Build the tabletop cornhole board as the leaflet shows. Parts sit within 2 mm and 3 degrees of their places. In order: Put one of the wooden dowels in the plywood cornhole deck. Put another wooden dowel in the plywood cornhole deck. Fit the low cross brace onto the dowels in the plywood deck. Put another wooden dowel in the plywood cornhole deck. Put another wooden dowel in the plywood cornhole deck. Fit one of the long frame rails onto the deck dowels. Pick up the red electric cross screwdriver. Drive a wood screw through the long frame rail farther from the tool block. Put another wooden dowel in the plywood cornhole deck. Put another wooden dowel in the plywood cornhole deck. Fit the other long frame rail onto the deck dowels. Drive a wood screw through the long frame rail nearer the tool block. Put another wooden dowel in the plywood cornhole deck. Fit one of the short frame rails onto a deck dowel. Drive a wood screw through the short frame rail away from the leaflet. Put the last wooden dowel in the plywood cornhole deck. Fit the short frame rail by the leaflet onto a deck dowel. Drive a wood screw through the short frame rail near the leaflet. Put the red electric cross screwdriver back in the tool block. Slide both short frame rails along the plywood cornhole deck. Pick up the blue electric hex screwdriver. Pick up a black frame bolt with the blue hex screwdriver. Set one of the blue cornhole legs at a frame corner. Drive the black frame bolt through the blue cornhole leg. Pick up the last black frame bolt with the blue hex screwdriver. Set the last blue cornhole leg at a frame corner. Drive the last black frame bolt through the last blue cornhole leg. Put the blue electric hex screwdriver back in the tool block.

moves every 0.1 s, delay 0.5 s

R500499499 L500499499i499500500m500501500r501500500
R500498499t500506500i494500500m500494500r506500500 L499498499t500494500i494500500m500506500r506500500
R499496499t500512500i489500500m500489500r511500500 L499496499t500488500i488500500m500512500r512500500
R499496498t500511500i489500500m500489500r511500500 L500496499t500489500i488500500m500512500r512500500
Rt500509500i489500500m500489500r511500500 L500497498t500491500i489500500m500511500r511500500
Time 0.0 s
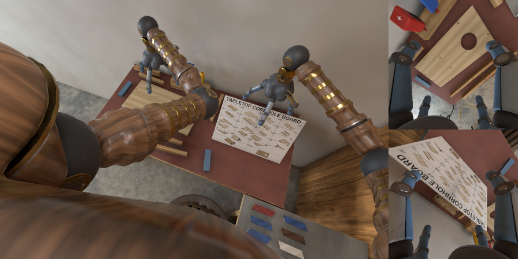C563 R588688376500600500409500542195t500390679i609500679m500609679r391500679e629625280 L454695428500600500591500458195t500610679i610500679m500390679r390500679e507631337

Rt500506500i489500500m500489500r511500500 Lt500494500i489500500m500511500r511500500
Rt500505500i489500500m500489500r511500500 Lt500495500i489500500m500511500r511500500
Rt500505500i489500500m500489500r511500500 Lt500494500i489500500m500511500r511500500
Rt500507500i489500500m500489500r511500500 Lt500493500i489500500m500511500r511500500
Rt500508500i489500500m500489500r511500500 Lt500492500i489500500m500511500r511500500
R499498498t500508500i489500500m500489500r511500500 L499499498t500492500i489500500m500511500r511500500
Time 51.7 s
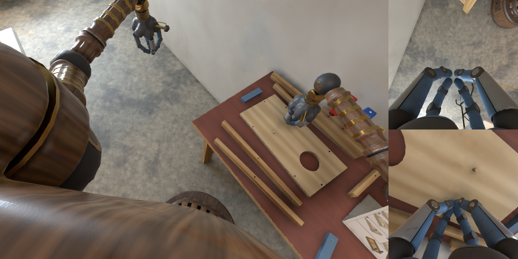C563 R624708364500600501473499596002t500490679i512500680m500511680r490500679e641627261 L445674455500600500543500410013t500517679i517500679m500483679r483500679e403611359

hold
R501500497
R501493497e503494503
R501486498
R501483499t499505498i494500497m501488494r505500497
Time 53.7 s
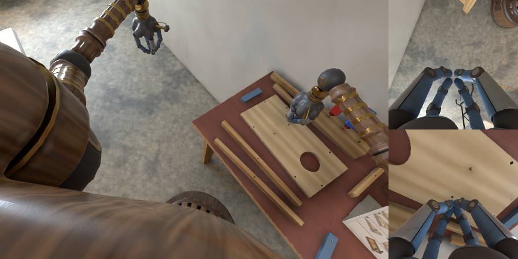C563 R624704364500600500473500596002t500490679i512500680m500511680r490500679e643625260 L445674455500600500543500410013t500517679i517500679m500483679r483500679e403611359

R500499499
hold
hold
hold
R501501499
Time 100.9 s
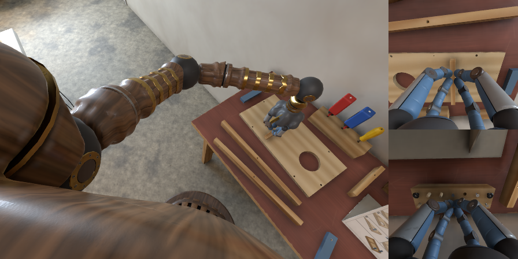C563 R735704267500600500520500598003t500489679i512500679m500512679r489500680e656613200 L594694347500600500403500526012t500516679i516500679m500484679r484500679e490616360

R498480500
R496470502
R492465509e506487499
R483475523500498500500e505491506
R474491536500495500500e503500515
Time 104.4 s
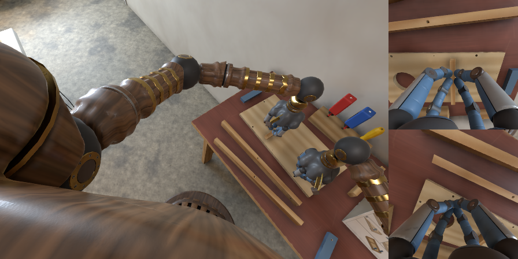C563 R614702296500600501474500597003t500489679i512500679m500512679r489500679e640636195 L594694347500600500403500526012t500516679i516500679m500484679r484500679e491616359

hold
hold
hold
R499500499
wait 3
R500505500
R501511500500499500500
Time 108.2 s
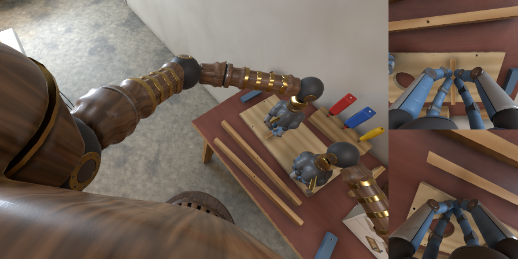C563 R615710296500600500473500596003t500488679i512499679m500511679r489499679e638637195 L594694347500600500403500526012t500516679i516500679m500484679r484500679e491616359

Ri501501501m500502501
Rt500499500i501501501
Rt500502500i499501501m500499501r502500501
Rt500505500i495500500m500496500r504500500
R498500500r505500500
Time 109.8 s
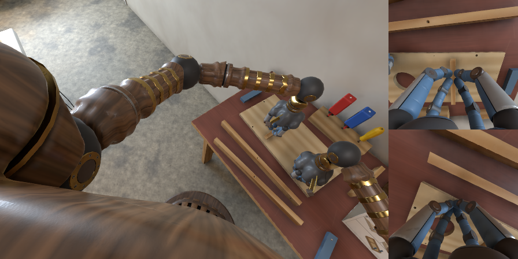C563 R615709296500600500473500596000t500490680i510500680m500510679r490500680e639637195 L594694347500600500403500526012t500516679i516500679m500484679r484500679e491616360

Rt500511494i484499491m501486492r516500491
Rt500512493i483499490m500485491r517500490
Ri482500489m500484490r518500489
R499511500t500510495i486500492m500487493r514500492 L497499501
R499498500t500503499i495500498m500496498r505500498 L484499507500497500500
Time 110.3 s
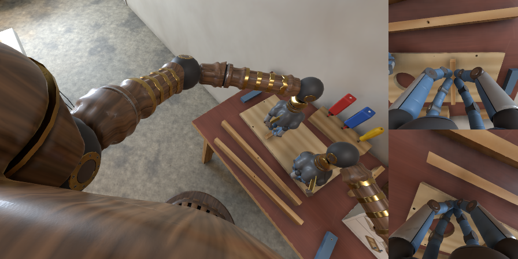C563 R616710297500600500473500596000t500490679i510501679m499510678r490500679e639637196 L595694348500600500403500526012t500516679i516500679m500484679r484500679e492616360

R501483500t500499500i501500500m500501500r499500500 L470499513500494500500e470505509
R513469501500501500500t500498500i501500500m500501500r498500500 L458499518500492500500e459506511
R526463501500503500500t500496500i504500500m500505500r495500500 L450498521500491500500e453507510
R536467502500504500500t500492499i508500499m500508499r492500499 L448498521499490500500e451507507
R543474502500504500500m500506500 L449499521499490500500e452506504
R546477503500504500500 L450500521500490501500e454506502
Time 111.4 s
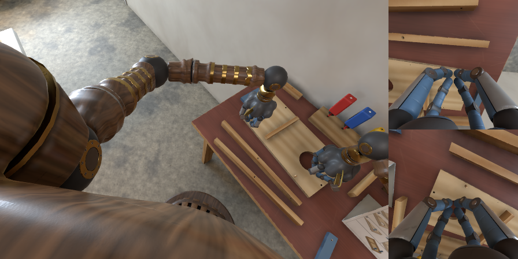C563 R634692297500600500479500598016t500482679i518501678m499517678r483500678e646628194 L563694361501600500400501504012t500516679i516500679m500484679r484500679e456622365

R545477502500505499500 L449500522500491501500e459500491
R546477503501504499500 L452500520500491501500e462500490
R545477503501504499500 L461499516500492500500e471499492
R545477503500505499500 L473499512500495500500
R546477502500505499500e513477514 L485500506500497501500
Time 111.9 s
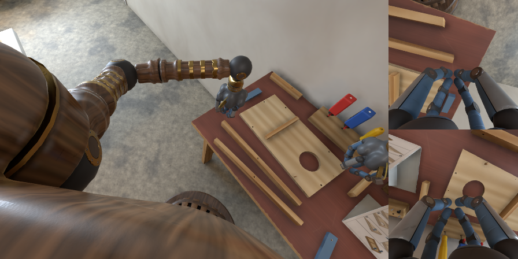C563 R660679299499600499487500599017t500481679i519500679m499518679r481500678e653618196 L536694374500600500401500485012t500516679i516500679m500484679r484500679e429624362

R546478501500504499500
R547483496500505499500
R545490489500506499500
R541502478501505499500e502493497
R535513470501505498500e498500489
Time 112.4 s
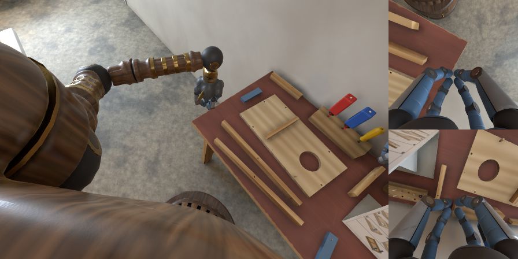C563 R687666301499600500496500600017t500481679i519500679m499518679r481500678e661606201 L515693384501600500404501471012t500516679i516500679m500484679r484500679e414623358

R528521464500505498500e495507485
R521527461500504499500e493511483
R519529461500504499500e492512483
R519529462500504499500e492511486
R519528462500505499500e493510488
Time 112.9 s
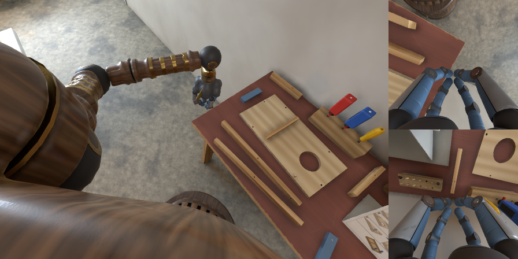C563 R712663294499600500505500600017t500481679i519500679m499518679r481500678e662600201 L515694383500600500404500471012t500516679i516500679m500484679r484500679e413623357

R519528462500505499500
R518528464500504499500
R517527467500504499500
R510525478
R503521490
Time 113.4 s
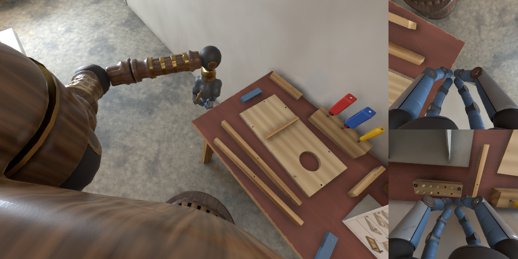C563 R725678273499600500514500599017t500481679i519500679m499518679r481500678e658606191 L515694384500600500404500471012t500516679i516500679m500484679r484500679e413624358

R500511497499500499500
hold
hold
hold
hold
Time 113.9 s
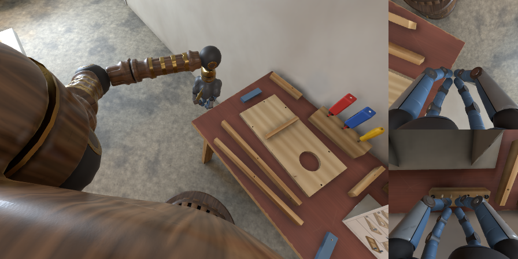C563 R733694257499600501520499598017t500481679i519500679m499518679r481500678e654612189 L515694384500600500404500471012t500516679i516500679m500484679r484500679e413623358

hold
R499506499
R500512498500501500500e501502507
R499513499e501502507
R499511500
R498511499
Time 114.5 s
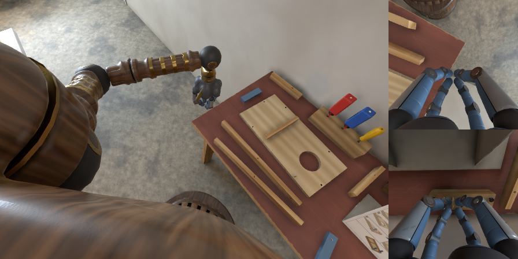C563 R733696257500600500520500598017t500481679i519500679m499518679r481500678e654612189 L515694384500600500404500471012t500516679i516500679m500484679r484500679e414623358

R499508499
R499503500
R499500500
hold
hold
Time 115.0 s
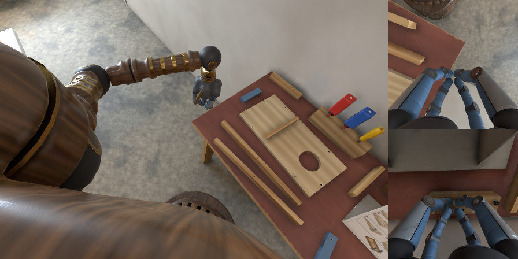C563 R734702256500600500521500598017t500481679i519500679m499518679r481500678e654614191 L515694384500600500404500471012t500516679i516500679m500484679r484500679e413624358

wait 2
Rt500505500i495500500m501495500r504500500
hold
Rt500505500i495500500m500495500r504500500
Rt500505500i495500500m500494500r505500500
Rt500505500i495500500m500495500r505500500
Rt500501500i494500500m500499500r505500500
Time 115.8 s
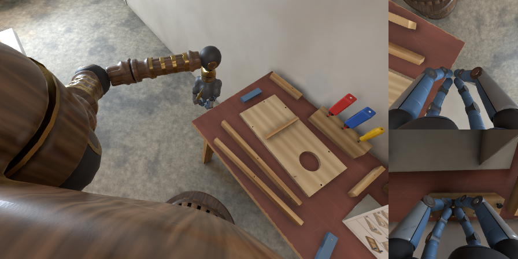C563 R734705256500600500521500598017t500482679i519500679m499518679r481500678e653615192 L515694384500600500404500471012t500516679i516500679m500484679r484500679e414624358

Rt500500499i499500499r506500500
Rr507500499
Rt500505498i494500497m500494497r504500497
Rt500507497i490500495m500490495r507500494
Rr506500495
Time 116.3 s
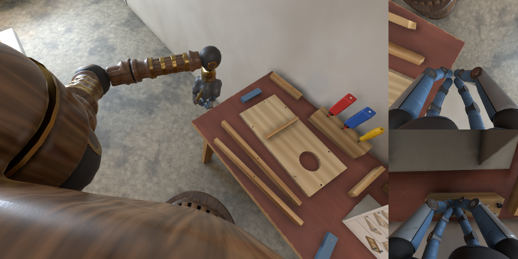C563 R734704257500600500521500598005t500488680i513500680m500512680r487500680e654615192 L515694384500600500404500471012t500516679i516500679m500484679r484500679e414624358

Rt500505498i491500496m500492497
Rt500504498i492500497m500494497r504500498
Rm501493497
Ri491500496m501492496r505501498
R499494499t500506497i491500495r506501497
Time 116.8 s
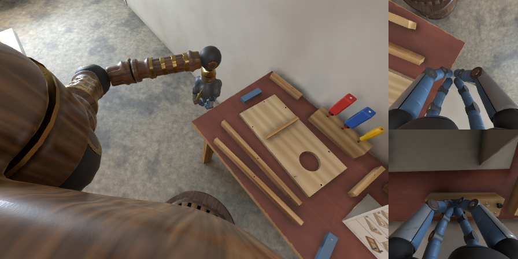C563 R734704256500600500521500598003t500489679i512500680m500511679r489500679e654615192 L515694384500600500404500471012t500516679i516500679m500484679r484500679e414624358

R499486499
R498474501m501492495r506500497
R496462505
R491461515e508484500
R484467529
R481472539
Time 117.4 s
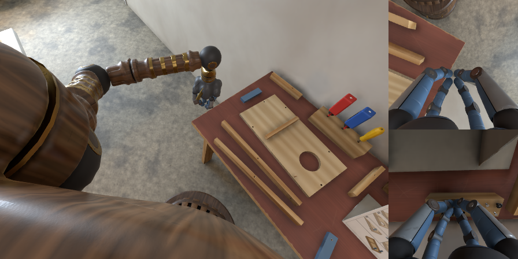C563 R734702256500600500521500598003t500489679i512500680m500511680r489500679e654614191 L515694384500600500404500471012t500516679i516500679m500484679r484500679e413624358

R480474543
R479475542
R479475541e509490524
R479474541e509489525
R479474541e509490528
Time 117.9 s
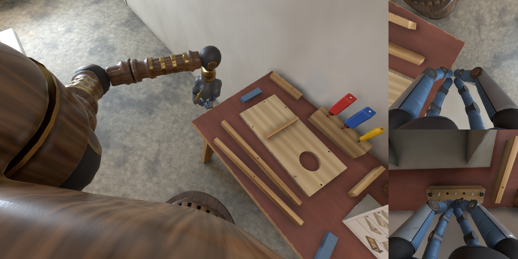C563 R729685266501600500521500598003t500489679i512500680m500511679r489500679e657608192 L515694384500600500404500471012t500516679i516500679m500484679r484500679e414623358

R479475541e508490530
R479475541t499505497i490500495r505500497e507490531 L499499500
R476477541e506491531
R471481539e504494530
R466487536501497500500e501498526
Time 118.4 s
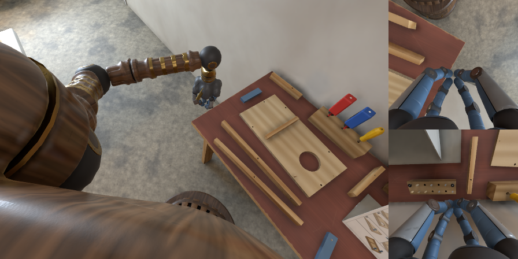C563 R718671290500600500521500598003t500489679i512500680m500511679r489500679e662603203 L515694384500600500404500471012t500516679i516500679m500484679r484500679e414624358

R460495531501493500500e499503521
R455503525500490500500e497507517
R452510519500489501500e496511513
R452513516500489501500e495513511
R452514516500489500500e494513512
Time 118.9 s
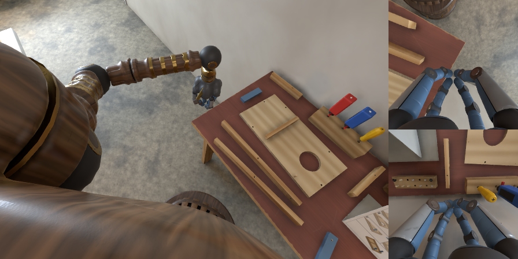C563 R705660313500600500520500598003t500489679i511500680m500511679r489500679e664599218 L515694383500600500404500471012t500516679i516500679m500484679r484500679e414623357

R451514515500489500500e494512513
R451514515500489501500e494512515
R451515515500489501500e493513517
R452514515501490500500e493511518
R452514515500490500500e493510520
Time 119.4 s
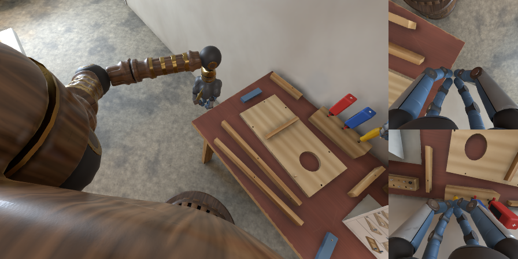C563 R681664325500600500501500600003t500489679i511500680m500511679r489500679e662605223 L515694383500600500404500471012t500516679i516500679m500484679r484500679e414623357

R452514515500490501500e492510522
R451514515500489501500e491511523
R452514515500489500500e491509525
R451515515500490500500e490509526
R452514515501490501500e488509527
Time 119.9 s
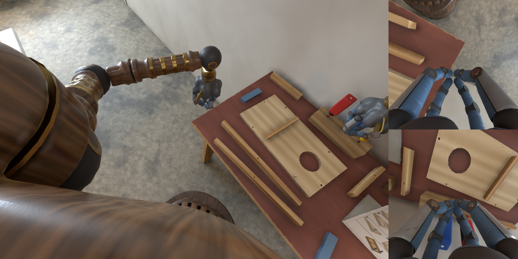C563 R654673334501600500480500598003t500489679i511500680m500511679r489500679e659612231 L515694383500600500404500471012t500516679i516500679m500484679r484500679e414624357

R452514515501489501500e487509527
R452514515500489500500e486508529
R452514515500490500500e485508531
R452514515501490500500e484507530
R452514515501489500500e482506531
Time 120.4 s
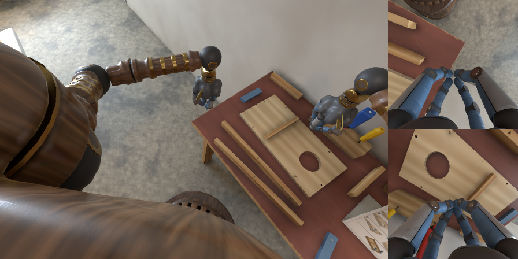C563 R627681344500600500461501592003t500489679i511500680m500511679r489500679e654617244 L515694383500600500404500471012t500516679i516500679m500484679r484500679e414623357

R452514514500489501500e480506531
R454515514500490501500e479506531
R457514513501489500500
R466515510501491500500
R479518506
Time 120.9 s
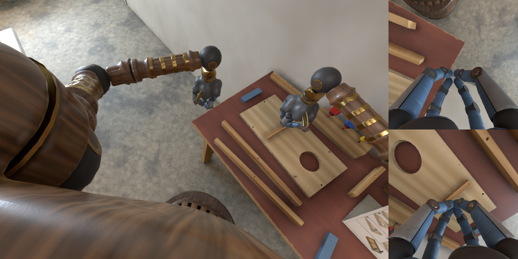C563 R601690353501600500443500582003t500489679i511500680m500511679r489500679e646620261 L515694383500600500404500471012t500516679i516500679m500484679r484500679e414623357

R491515502
R498507499t499505497i490500494m500492496
hold
hold
hold
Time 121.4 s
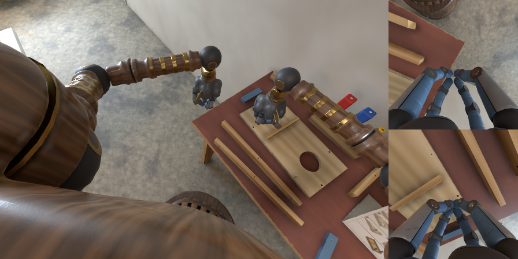C563 R578700360500600499429501570003t500489679i511500680m500511679r489500679e636624274 L515694383500600500404500471012t500516679i516500679m500484679r484500679e414623357

hold
hold
hold
hold
hold
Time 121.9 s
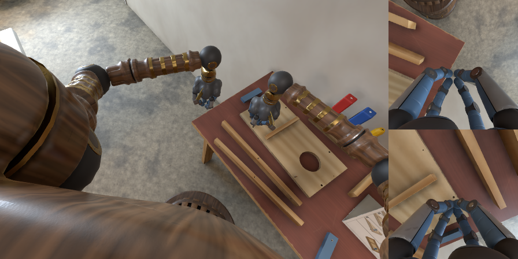C563 R577702361500600500429500570003t500489679i511500680m499511680r489500679e635625274 L515694383500600500404500471012t500516679i516500679m500484679r484500679e414623357

R501499498
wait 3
R500505499
R499511498
R499512498
R499509498500499500500
R500504498
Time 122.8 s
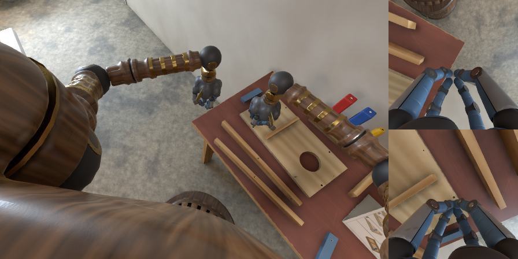C563 R578702360500600500429500570003t500489679i511500680m499511680r489500679e635625273 L515694383500600500404500471012t500516679i516500679m500484679r484500679e414623357

hold
R500499499
hold
hold
R500500499
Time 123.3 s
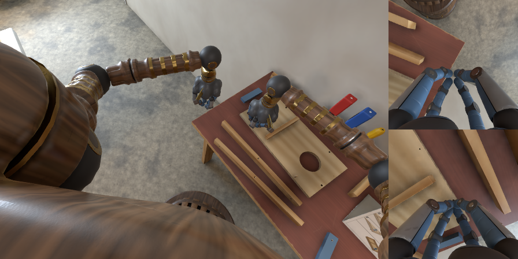C563 R577707360500600500428500570003t500489679i511500680m499511680r489500679e634627273 L515694383500600500404500471012t500516679i516500679m500484679r484500679e414623357

R500501499
R500502499t499505498m501491495r505501497
R500503499
R500503499
R500503499
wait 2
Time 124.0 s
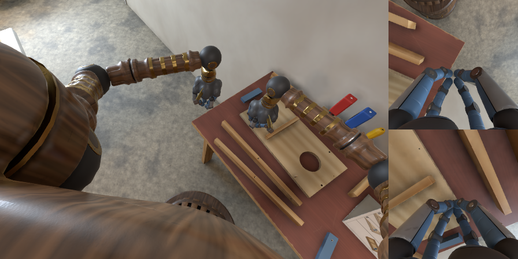C563 R577708360500600500428500570003t500489679i511500680m499511680r489500679e634627273 L515694383500600500404500471012t500516679i516500679m500484679r484500679e414623357

hold
R501502499t499512493i481500489m501482489r514500492
R501503499t499520486i469500478m501470479r527500482
R501506499t499528480i459500467m501460468r537500472e499499503
R501507499t499527480i459500466m501460467
R500506499t498526481r535500473
Rt498526481
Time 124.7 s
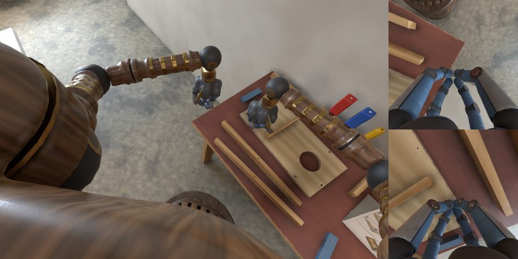C563 R577709360500600500428500570002t500489679i511500680m499511679r489500679e633628273 L515694383500600500404500471012t500516679i516500679m500484679r484500679e414623357

Rt498526481
Rt498527481r534501474
Rt499521486i468500476m501469477r527501481
R500503499t500507496i488500494m500488494r510500495
R500501499t500499500i501500500m500501500r499500500
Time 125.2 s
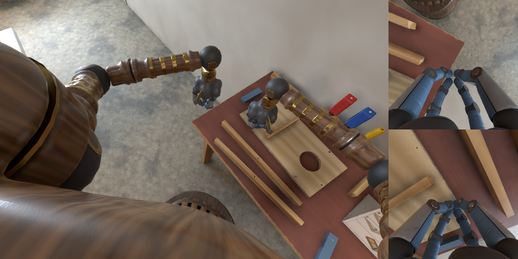C563 R578710360500600500428500570000t500491678i510500679m499510679r491500678e634627273 L515694383500600500404500471012t500516679i516500679m500484679r484500679e414623358

R500500499t500499500i501500500
R501498499t500499499i501500499m500502499r499500499
R500493499t500498499i501500499m500502499r498500499
R500489499t500497499i502500499m500503499r497500499
R500492498i503500499m500503500r497500500
Rt500498501r497500501
Rm501501501
hold
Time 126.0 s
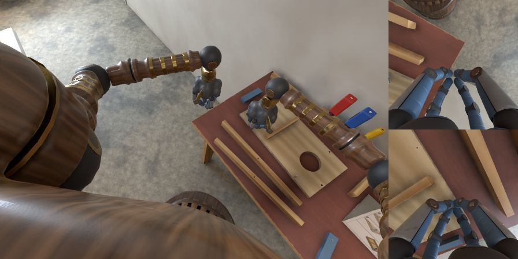C563 R578709360500600500428500570005t500488678i513500680m499513679r489500678e634627273 L515694383500600500404500471012t500516679i516500679m500484679r484500679e414623357

Rt500502500i498500500m501498500r501500501
Rt500505500i496500501m500494500r504500501
R500500499t500505500i496500500
R500502499t500505500i495500500m500494500r506500500
R500503499t500506499i494500499m500493499r507500499
R500503499i494500499m500494499
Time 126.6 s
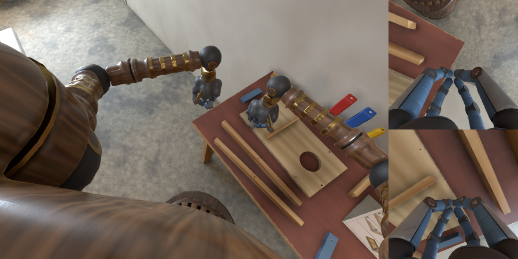C563 R577707360500600500428500570011t500485679i516500678m500516679r485500678e634626273 L515694383500600500404500471012t500516679i516500679m500484679r484500679e414623357

R500503499t500504498i496500498m500495497r506500497
R500505499t500508495i489500494m500488493r512500493
R500508499t500509495i490500494m499487492r513500492
R500512499t500509495i489500493m500487493
R500515498i487500493m500486492r511500494
